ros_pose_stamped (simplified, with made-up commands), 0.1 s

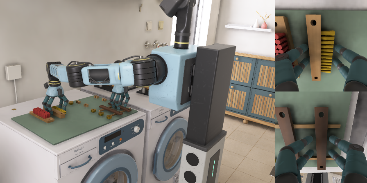R 432 -57 878, 0 0 -100, -3 -100 0, 34, tips 19 -25 131, 19 25 131, -19 26 131, -19 -25 131. L 622 227 877, 0 0 -100, -4 -100 0, 57, tips 18 37 131, 19 -37 131, -19 -36 131, -19 37 131. Base. Camera -493 1015 1420, 57 -76 -30, -79 -61 6
right_pose: {position: {x: 0.4324, y: -0.0566, z: 0.8780}, orientation: {x: -1.000, y: 0.014, z: 0.002, w: 0.001}}
right_gripper: {position: 0.0344}
right_thumb: {thumb_x: 0.0186, thumb_y: -0.0254, thumb_z: 0.1310}
right_index: {index_x: 0.0186, index_y: 0.0252, index_z: 0.1309}
right_middle: {middle_x: -0.0186, middle_y: 0.0255, middle_z: 0.1312}
right_ring: {ring_x: -0.0186, ring_y: -0.0255, ring_z: 0.1312}
left_pose: {position: {x: 0.6216, y: 0.2274, z: 0.8770}, orientation: {x: 1.000, y: -0.019, z: -0.001, w: 0.002}}
left_gripper: {position: 0.0570}
left_thumb: {thumb_x: 0.0183, thumb_y: 0.0367, thumb_z: 0.1305}
left_index: {index_x: 0.0186, index_y: -0.0365, index_z: 0.1307}
left_middle: {middle_x: -0.0186, middle_y: -0.0365, middle_z: 0.1305}
left_ring: {ring_x: -0.0186, ring_y: 0.0366, ring_z: 0.1306}
base: {forward: 0.0000, left: 0.0000, turn_left: 0.000}

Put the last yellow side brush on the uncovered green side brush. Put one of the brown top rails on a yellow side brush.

right_pose: {position: {x: 0.4325, y: -0.0565, z: 0.8759}, orientation: {x: -1.000, y: 0.014, z: 0.002, w: 0.001}}
right_gripper: {position: 0.0343}
right_thumb: {thumb_x: 0.0186, thumb_y: -0.0256, thumb_z: 0.1316}
right_index: {index_x: 0.0186, index_y: 0.0253, index_z: 0.1317}
right_middle: {middle_x: -0.0186, middle_y: 0.0253, middle_z: 0.1313}
right_ring: {ring_x: -0.0186, ring_y: -0.0253, ring_z: 0.1313}
left_pose: {position: {x: 0.6219, y: 0.2273, z: 0.8747}, orientation: {x: 1.000, y: -0.019, z: 0.000, w: 0.002}}
left_gripper: {position: 0.0571}
left_thumb: {thumb_x: 0.0183, thumb_y: 0.0369, thumb_z: 0.1305}
left_index: {index_x: 0.0186, index_y: -0.0363, index_z: 0.1308}
left_middle: {middle_x: -0.0186, middle_y: -0.0362, middle_z: 0.1306}
left_ring: {ring_x: -0.0186, ring_y: 0.0364, ring_z: 0.1307}
base: {forward: 0.0000, left: -0.0002, turn_left: 0.000}
